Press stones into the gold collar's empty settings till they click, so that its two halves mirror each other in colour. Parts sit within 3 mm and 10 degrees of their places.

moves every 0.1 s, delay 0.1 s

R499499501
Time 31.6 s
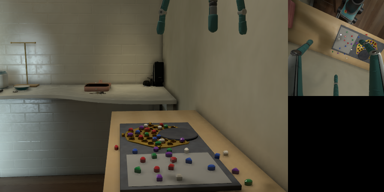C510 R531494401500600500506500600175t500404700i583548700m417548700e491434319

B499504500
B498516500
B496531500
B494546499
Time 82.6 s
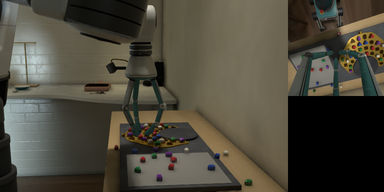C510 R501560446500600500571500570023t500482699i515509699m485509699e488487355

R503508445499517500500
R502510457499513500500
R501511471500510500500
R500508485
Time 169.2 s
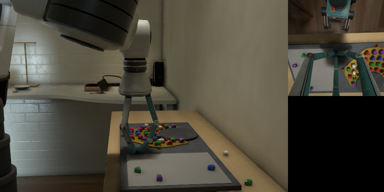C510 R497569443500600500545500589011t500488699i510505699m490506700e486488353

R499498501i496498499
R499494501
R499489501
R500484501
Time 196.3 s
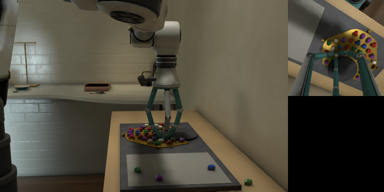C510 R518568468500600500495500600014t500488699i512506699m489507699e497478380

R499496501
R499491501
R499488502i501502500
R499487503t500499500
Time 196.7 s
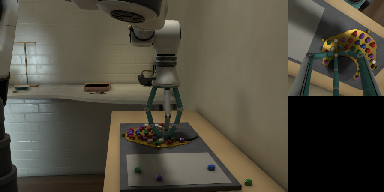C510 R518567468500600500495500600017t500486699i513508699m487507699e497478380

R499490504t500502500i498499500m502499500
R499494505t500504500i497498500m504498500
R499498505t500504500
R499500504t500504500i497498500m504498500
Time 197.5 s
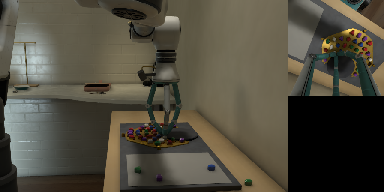C510 R518565469500600500495500600002t500494699i508504699m494504699e497477381

R499509500i497498500m504497500
R499512500i496498500
R498515500
R499515500t500500501i498499499m503497498
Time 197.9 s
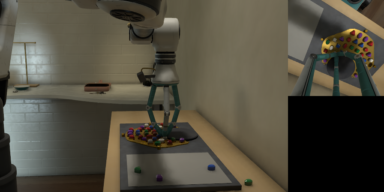C510 R518566469500600500496500600000t500496699i506504700m495504701e497477381

Rt500504499i493495497m509494496
Rt500504499i492494496m510493495
hold
hold
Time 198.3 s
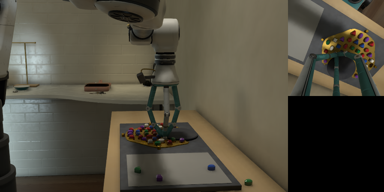C510 R518566469500600500495500600000t500498697i506504699m496505700e497478381

hold
R498500502
R499489500i493495497m509493496e500492494
R504484493500503500500t500499501i497497498m504496498e500486489
R510481482500507498500t500492500i504502499m495501499e498486479
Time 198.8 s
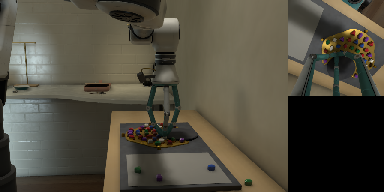C510 R518565469500600499496501600000t500496699i506503699m496504700e497476381

R518484467501512497500t500487501i509505500m489505500e495490468
R527489453501517497500t500488501i509506501e491494458
R533493445501520497500e488496454
R534497443501521496500t500498500e487498457
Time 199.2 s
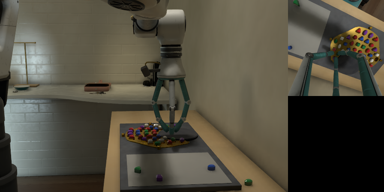C510 R523561460502600500507500600019t500483699i514508699m487508700e496473373

R534499443501521496500m499501500e486499459
R534501443501521496500e485500462
R534502443501521496500
R533504444501521496500
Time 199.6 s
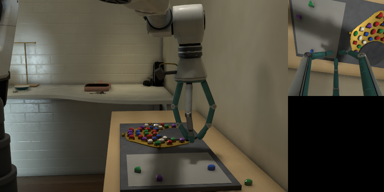C510 R537560437507600501534497594024t500481699i515509700m484509700e490473355

R534506444502521496500
R534508444502521496500
R533510446502520496500
R529511450502518496500e487506480
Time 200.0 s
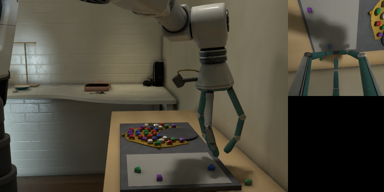C510 R548562421511599501554493584024t500481699i515509700m484509700e486474347

R522511461502514497500e490505485
R516510473501510497500
R508507486
hold
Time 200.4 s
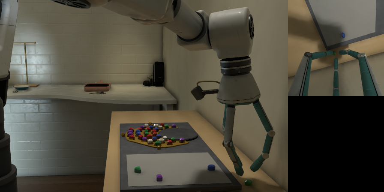C510 R557567405515599501568489572024t500481699i515509700m484509700e482476341

hold
R499499501500500500500
hold
hold
R499505502t500502499i497498499m503498499
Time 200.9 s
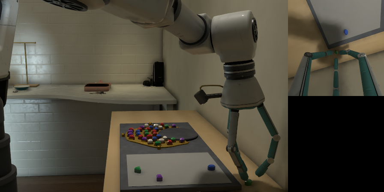C510 R558567404515599501569489571024t500481699i515509700m484509700e482477341

R499511502t500504499i495497498m505497498
R499513502t500501500i498499500m502499500
R499510501t500502500i498499500m503498500
R499505501t500502501i499499501m502499501
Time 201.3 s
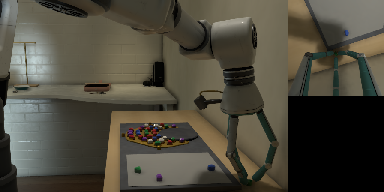C510 R558571404515599501569489572017t500484699i512507699m487507699e482478342

R499502501t500503501i497498501m503498501
Rt500504501i497498501m503498501
Rt500505500i496498500m501500500
R499500501t500503499i496498498m504498498
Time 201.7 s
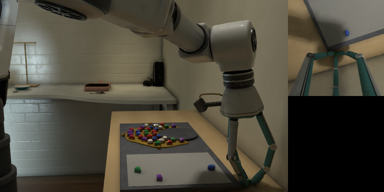C510 R558572404515599501569489572012t500487700i511506700m490506700e482479342

Rt500503498i495497497m506497497
hold
Rm505497498
R500497501i496497499m504498499
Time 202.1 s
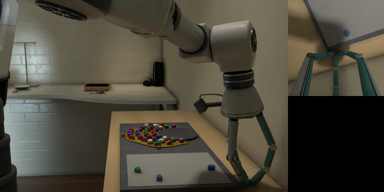C510 R558572404515599501569489572011t500488699i510506699m491506699e482479342

R501494501
R502489501
R501484501
R499482504499496500500
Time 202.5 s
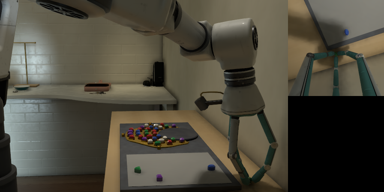C510 R559570404515599501569489572011t500488699i510506700m491506699e482478342

R496485508498488500500
R492488516497481501500
R488491524497477501500e507493509
R486491530496476501500e508492511
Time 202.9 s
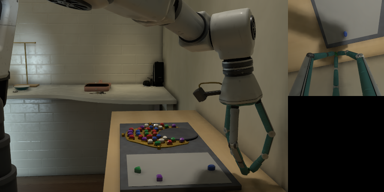C510 R557566409514599501555491583011t500488699i510506700m491506699e483476343

R485492533496476501500e509492513
R484494533496476501500
R483494534497475501500
R483495533497475501500
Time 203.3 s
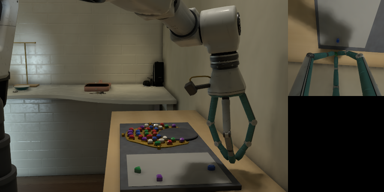C510 R552564418513599500533495594011t500488699i510506700m491506699e486474347

R483495534497475501500i495497498m505499498
R484496533497476502500
R484496534497476502500
R484496533497476501500
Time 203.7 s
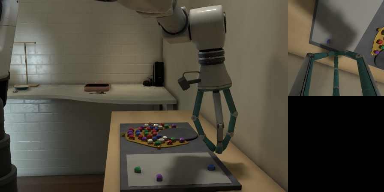C510 R546562430511599501501499600011t500488699i510506700m491506699e490472354

R483496533497475501500e509494520
R483496533497475501500
R484496533498475501500
R484497534498476501500
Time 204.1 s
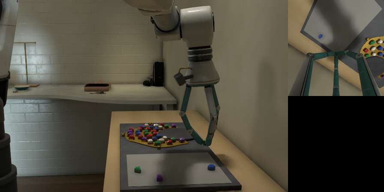C510 R541561441510600500472502596011t500488699i510506700m491506699e493471361

R484498533498476501500
R484498533498476501500m504498499
R484498534498475501500
R484498534498475501500
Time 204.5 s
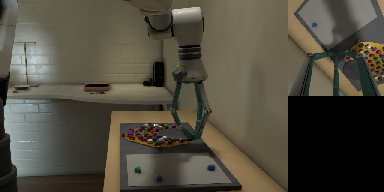C510 R535561452508600501446504584011t500488699i510506700m491506699e495470369

R484498534498476501500
R483498533498476501500
R483498533498476501500e506496528
R484499533498475501500
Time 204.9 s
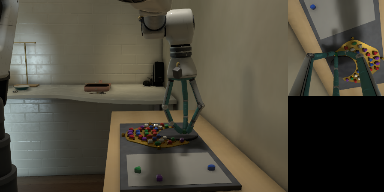C510 R530561464507600500424505565011t500488699i510506699m491506699e497470378

R484499533498475501500
R484500533499475502500
R484499533499476501500
R483500534499476501500
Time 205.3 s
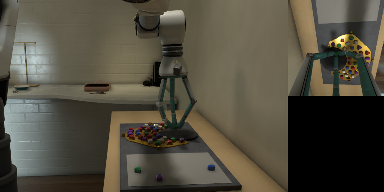C510 R525561475505600500408504540011t500488699i510506699m491506699e499469387

R483500534499476501500
R484501534499475501500
R484501533499475501500
R484501533499475501500
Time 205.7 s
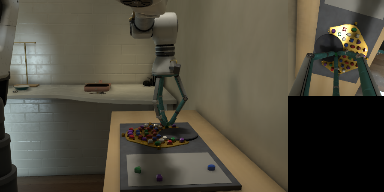C510 R519561486504600500401504512011t500488699i510506699m491506699e499470397

R483501533499475501500
R484501533499475501500e497500532
R484502533499476501500
R484502532500476501500
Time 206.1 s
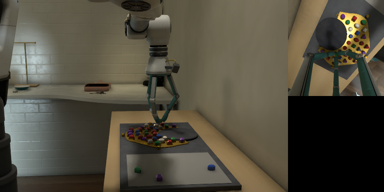C510 R515562495502600500401502486011t500488699i510506699m491506699e498471405

R484503531500476501500
R487504526500475501500
R491505520500475501500
R494505512500480501500
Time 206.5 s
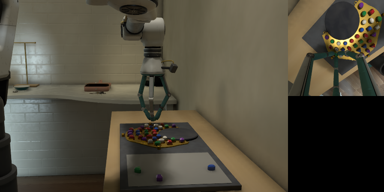C510 R509563506501600500411501455011t500488699i510506699m491506699e496472417

R497503506500488501500
hold
hold
hold
